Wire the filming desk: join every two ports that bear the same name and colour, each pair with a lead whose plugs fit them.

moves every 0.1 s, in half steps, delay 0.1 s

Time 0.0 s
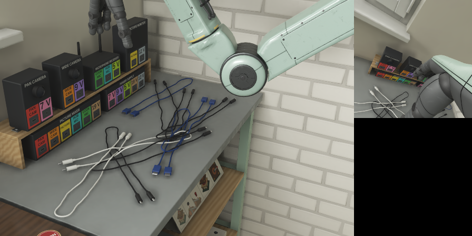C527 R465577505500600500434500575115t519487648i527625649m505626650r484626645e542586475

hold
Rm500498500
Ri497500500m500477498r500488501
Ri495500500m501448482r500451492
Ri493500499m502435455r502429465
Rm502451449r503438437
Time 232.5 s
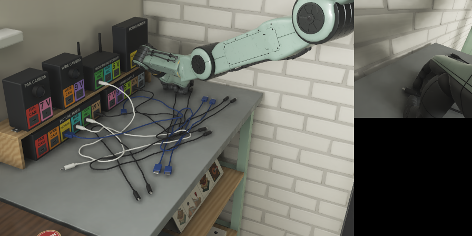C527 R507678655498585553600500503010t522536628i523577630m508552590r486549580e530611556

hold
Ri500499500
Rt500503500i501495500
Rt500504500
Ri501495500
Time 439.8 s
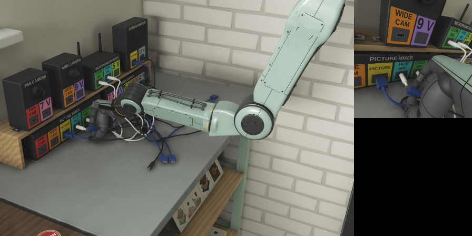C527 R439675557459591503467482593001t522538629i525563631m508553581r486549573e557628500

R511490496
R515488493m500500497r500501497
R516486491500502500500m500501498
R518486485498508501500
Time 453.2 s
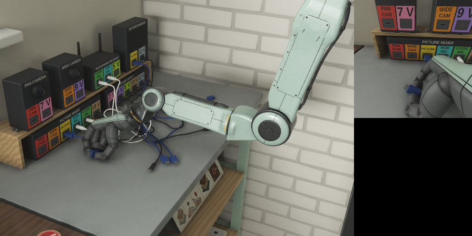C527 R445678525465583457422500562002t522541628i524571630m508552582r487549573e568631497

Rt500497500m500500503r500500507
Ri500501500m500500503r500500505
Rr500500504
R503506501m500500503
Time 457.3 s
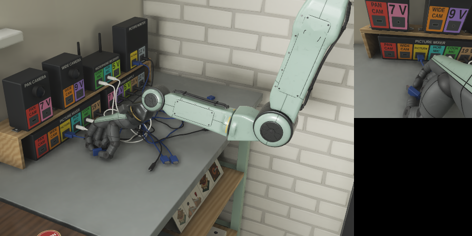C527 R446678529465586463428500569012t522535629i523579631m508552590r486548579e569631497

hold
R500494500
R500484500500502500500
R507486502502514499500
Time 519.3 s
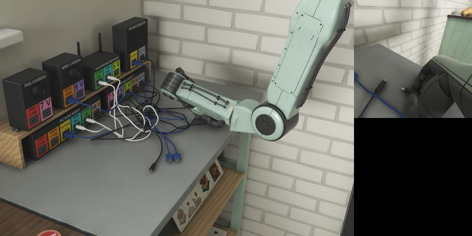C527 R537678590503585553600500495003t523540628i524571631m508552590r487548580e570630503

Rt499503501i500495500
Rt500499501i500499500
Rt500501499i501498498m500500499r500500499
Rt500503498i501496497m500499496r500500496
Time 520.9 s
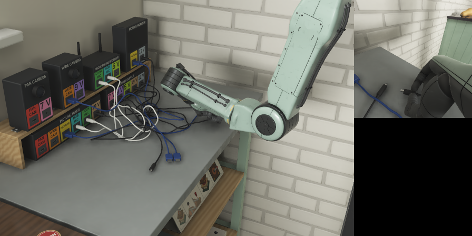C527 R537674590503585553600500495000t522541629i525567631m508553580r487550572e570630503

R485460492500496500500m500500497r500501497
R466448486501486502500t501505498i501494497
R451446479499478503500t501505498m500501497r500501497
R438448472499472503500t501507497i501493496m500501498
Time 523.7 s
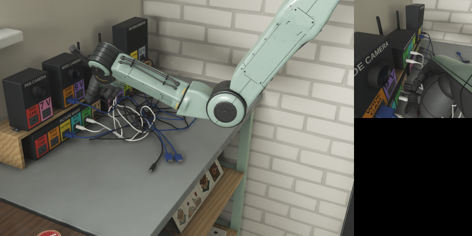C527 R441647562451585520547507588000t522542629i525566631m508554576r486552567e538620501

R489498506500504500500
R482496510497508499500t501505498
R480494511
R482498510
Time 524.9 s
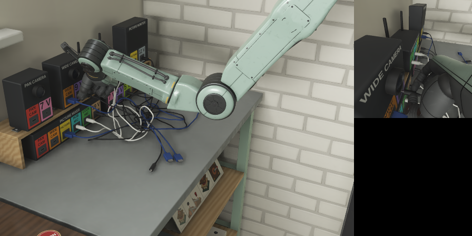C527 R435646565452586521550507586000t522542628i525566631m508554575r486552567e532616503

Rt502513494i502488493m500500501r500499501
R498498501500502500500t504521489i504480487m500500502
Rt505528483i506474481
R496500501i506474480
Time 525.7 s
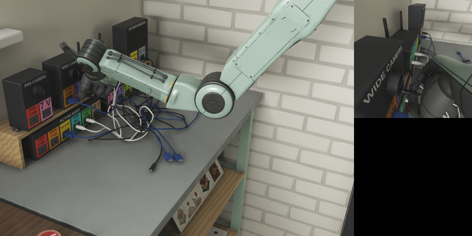C527 R435646565453586521552507585000t522543629i524567632m508554576r486551568e531615503

R482498508500504500500
R478498511
R477500512
Rt508527482i507471476
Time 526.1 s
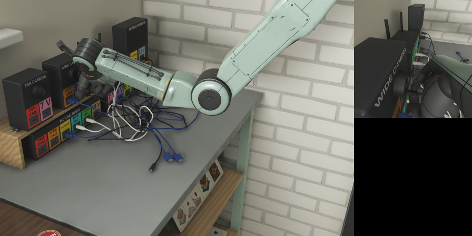C527 R433646566454586522554507584000t519544628i524567633m508554576r486552567e528613504

R486498509
hold
hold
R491500505
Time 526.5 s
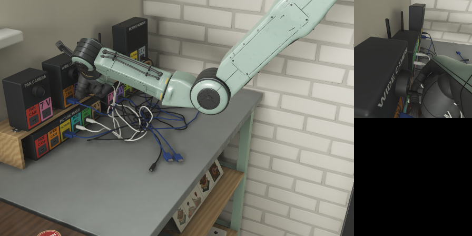C527 R433646566454586522554507584000t519544628i524567633m508554576r486552567e527613504

R496502501
R500502500
R502502499
hold
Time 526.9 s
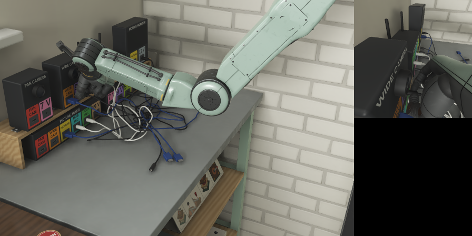C527 R433646565453586522554508584000t520544628i525567633m508554576r486552567e528613504

hold
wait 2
R498502501t504520488i504479485
R496500501t501506497i501493496
R494500502t500499500i499500500
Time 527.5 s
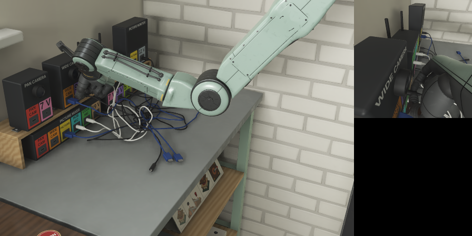C527 R433646565453586522553508584000t520544629i525567633m508554576r486552567e528613504

Ri500501500
R500502500t501499500i500501500
R507502496t500498500i500501500
R521500489t500496500i499504500
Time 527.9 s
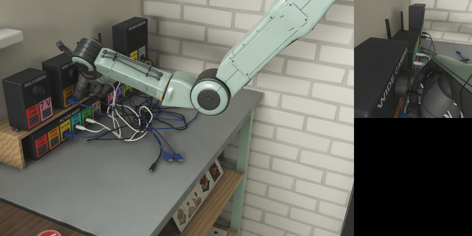C527 R433646566453586522554507584000t520543629i524568633m508554576r486552567e528613504

R534494482t500492500i499509499m500499504r500498504
R541478478t501493500i499509498m500500507r501497507
R546464478t502497500i500504498m500500507r501497508
R539460483t501502500i500499499m500500507r501498508
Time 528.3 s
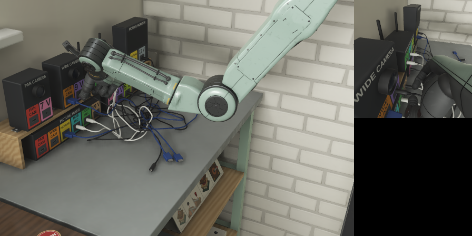C527 R439644562453586522554507584009t521536628i523576632m508553579r486550571e533617502

R527462487t501503500m500500506
R513476494m500499506r500500504
hold
hold
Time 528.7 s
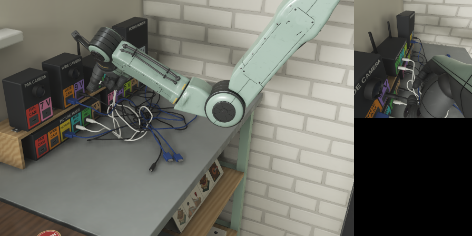C527 R446637559453586522554507584007t522538629i524575631m508553588r487548578e537619500

R500500500
R501496502t500497500i500503500
R497486516500504500500t500494500i499506500
R496476533503510501500t500494500
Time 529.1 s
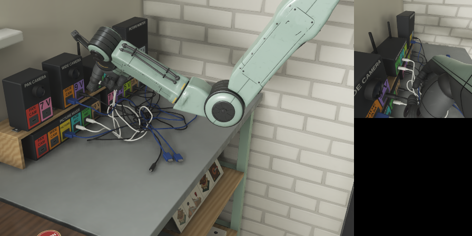C527 R446636559454586522554507584007t522538629i524576631m508552589r487549579e537619500

R516482554502524499500
R540494569502538499500
R559504575502546499500
R572512577504548499500
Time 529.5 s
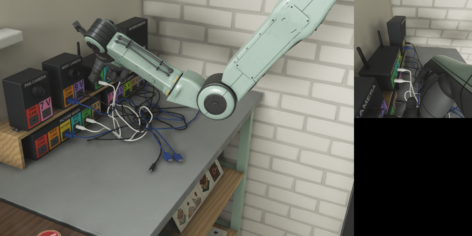C527 R449633571458585531568506573016t522532628i523581631m508552589r487549579e532616505

R580520575504548499500
R581526572501546497500
R583528571501544497500
R584530569503544497500
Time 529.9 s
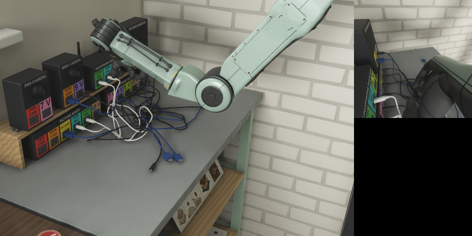C527 R467637588473585545589505545016t522532628i523581631m508552589r487549579e532614512

R587532566503544497500
R587534564501542497500
R590538561501542497500
R591538558501542497500
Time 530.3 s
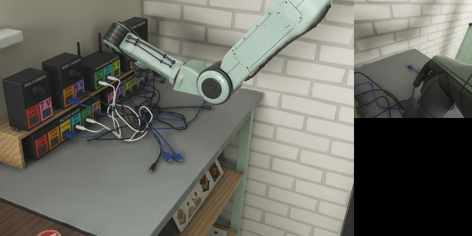C527 R487644603490584553599503513016t522532628i523581631m508552589r487549579e534613521

R592540556501540497500
R594542553501538497500
R596546546499536498500
R596548540499532498500
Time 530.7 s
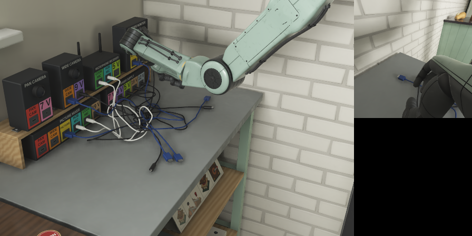C527 R509653616509584554598501482016t522532628i523581631m508552589r487549579e538610531

R587546526499522498500
R574542513499512498500
R553532501500506500500
R535522497
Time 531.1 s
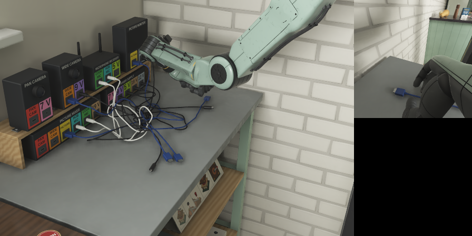C527 R528664622519584551594500465016t522532628i523581631m508552589r487549579e544611536

R516512497
R504502499
hold
hold
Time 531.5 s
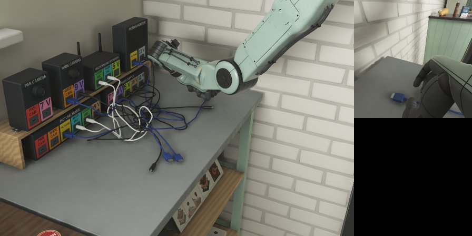C527 R533667622519584551593501464016t522532628i523581631m508552589r487549579e547613535

R505506509499498498500
R509516520500496500500
R512526530500494500500
R513532534500494500500
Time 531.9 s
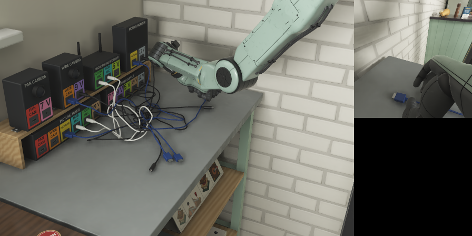C527 R534668624519584551594500466016t522532628i523581631m508552589r487549579e547612536

R511536526
R507536515
R502528506
R501518502
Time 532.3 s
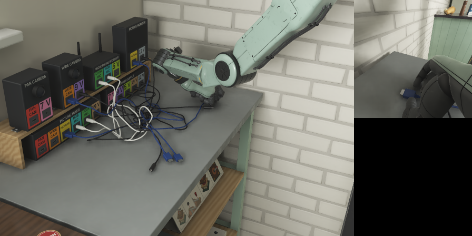C527 R536676629518584551595500468016t522532628i523581631m508552589r487549579e546609540

R500510500
hold
Rt500499500
hold
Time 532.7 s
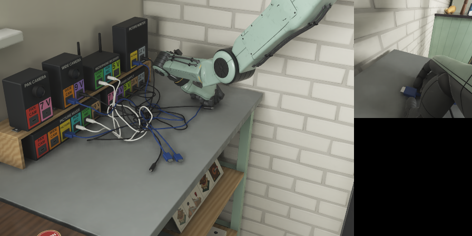C527 R536678630517584551595500468016t522532628i523581631m508552589r487549579e546608542

Rt500501501i500498500
Rt500504500i501495500
hold
R502506499t500504500i501495500
Ri500495500
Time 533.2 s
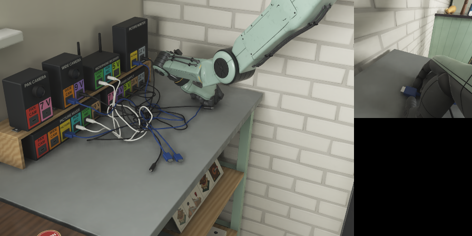C527 R536678630517584551595500468011t523534628i524577631m508552589r487549580e546608541

Ri500495500
Rt499502500i500498500
Rt500504498i501494497m500500499
Rt501516493i503484491m500500497r500500497
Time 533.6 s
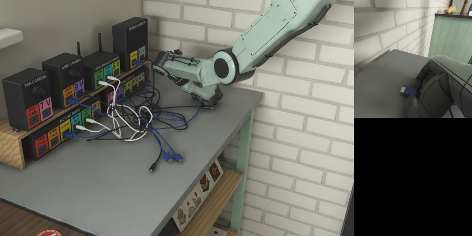C527 R536678630517584551595500468007t523536629i524573631m508552589r487548579e546608541

Rt503525487i506475485m500500496
R500504500t503528485i506474483m500500496r500500496
R500498500i506473483m500500496r500500496
R500492500t503528484i506473482m500500496
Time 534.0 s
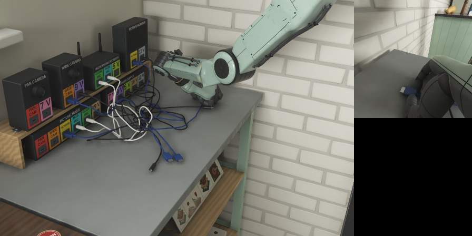C527 R536678629517584551595500468006t523537628i524572631m508552585r487549576e546608541

R500482500t503527485i506474483m500500496r500500497
R501474497t503523487i505477485m500500496r500501497
R509466489t502519490i504481488m500500496r500501497
R514460478t501515493i503484491m500500496r500501497
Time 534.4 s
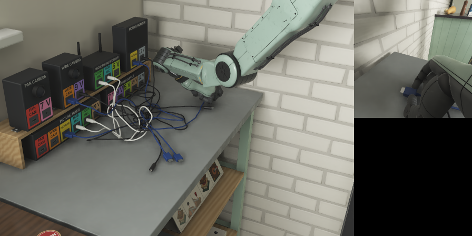C527 R537674629517584551595500468005t522538629i524572631m508552580r487549572e547610540

R509458463502494499500m500500497r500501497
R499460452502486499500t502518491i504482489m500501497r500501497
R491462440499482498500t503521489i505479487
R476464428499478498500t503524487i505476484m500502499r500502498
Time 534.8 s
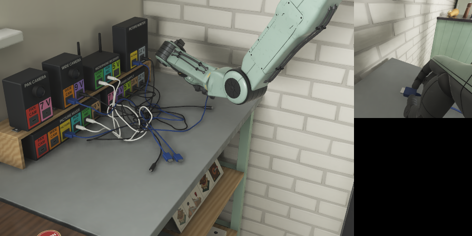C527 R537665620513584553597501475006t522538629i524572631m508553576r486551568e553618530

R462468418500472500500t504527485i506474482m500501500r500501499
R452476413500470500500t504528483i507472480
R446482415499470498500
R443486418499470498500
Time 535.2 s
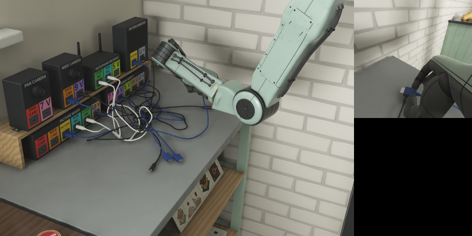C527 R528658602502584554600500496006t522538629i524572631m508554575r486552567e559625514

R437490420500470500500
R435494420500470500500
R434496421500470500500
R432498422498470501500
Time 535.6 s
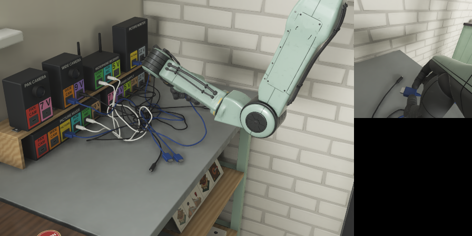C527 R514656585490584554598500518006t522538629i524572632m508554575r486552567e562629504

R428500423498470501500
R427504425498470501500
R425504428500470500500
R423506429500472500500
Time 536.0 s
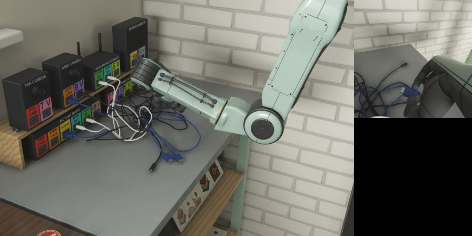C527 R498656568479584550592500539006t522538629i524572632m508554575r486552567e563629497

R422508429498472501500
R420510432498470501500
R417510435498470501500
R416512437498472501500
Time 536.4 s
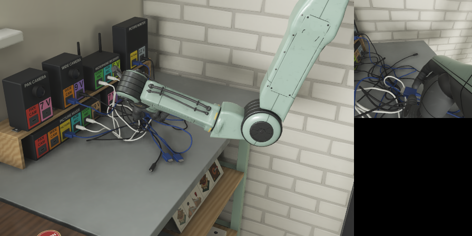C527 R481658553469584544581499558006t522538629i524572632m508554575r486552567e559629494

R415514440498472501500
R411518443498472501500
R410520446498474501500
R408520451498474501500
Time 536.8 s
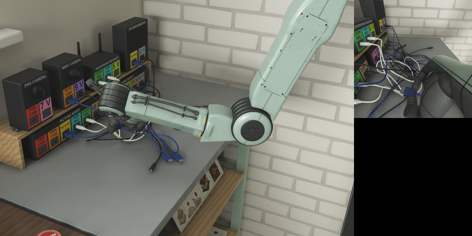C527 R461661539461584537568499573006t522538629i524572632m508554575r486552567e552627491

R404524458498474501500
R401528468498476501500
R404530479498482501500
R417530492
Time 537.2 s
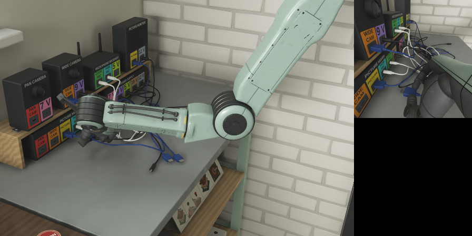C527 R440667530456585529554499584006t522538629i524572632m508554575r486552567e539621488

R431528502499496503500
R450520508
R470514512
R486506509
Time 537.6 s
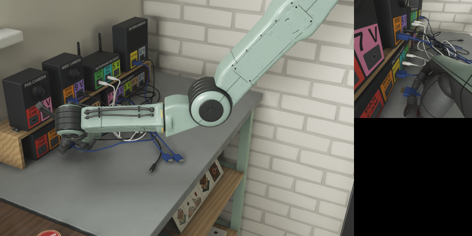C527 R426673531455585528552500585006t522538629i524572632m508554575r486552567e525612488

R497500503500500500500
Rt503526485i506474482
Rt503522488i505477485m500500499r500501499
Rt502518490i504481488m500501497r500501498
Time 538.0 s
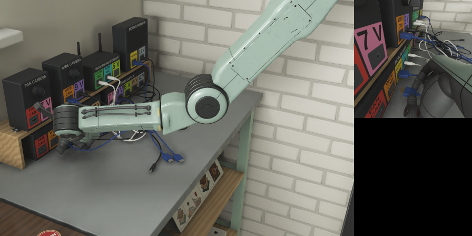C527 R425673531455585528552500585006t522538629i524572632m508554575r486552567e523611488

Rt501514493i503485491m500501498
Rt501513494i502486492r499500500
Rt501514494i502484492m500499501r500500501
hold
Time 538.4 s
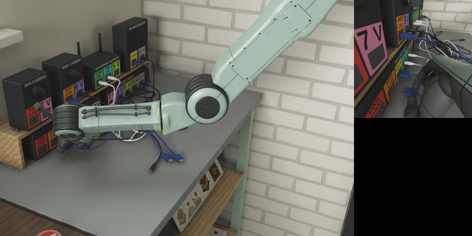C527 R425673531455585528552500585007t522538629i524572632m508555573r486552566e523611488

hold
hold
hold
Rm500500501r500499501
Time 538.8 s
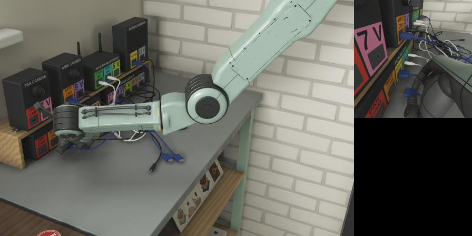C527 R425673531455585528552500585006t521538629i524572632m508554574r486553566e523611488

hold
hold
hold
hold
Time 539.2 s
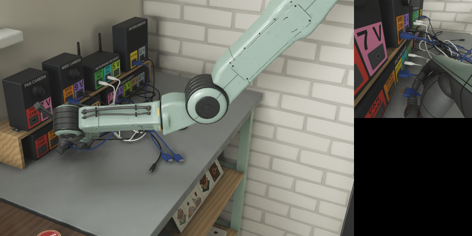C527 R425673531455585528552500585006t521538629i524572632m508554575r486552567e523611488

hold
hold
hold
hold
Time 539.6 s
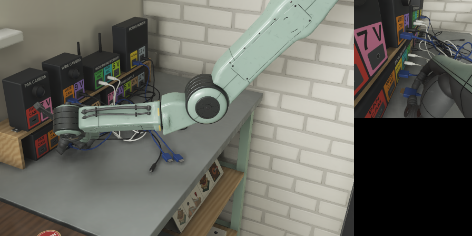C527 R425673531455585528552500585006t521538629i524572632m508554575r486552567e523611488

hold
hold
hold
hold
R491498505501494497500
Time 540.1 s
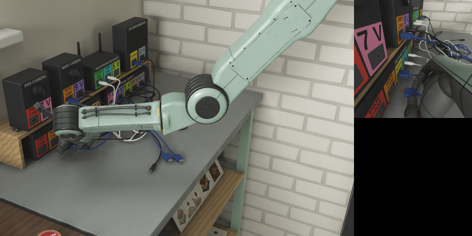C527 R425673531455585528552500585006t521538629i524572632m508554575r486552567e523611488

R482496508501490497500
R480498509501494497500
R484500508
R487500506
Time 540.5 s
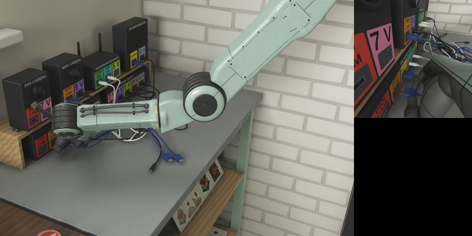C527 R422673533455585527548498588006t521538629i524572632m508554575r486552567e521609489

R491498505
R495498504
R496500501
R496500501
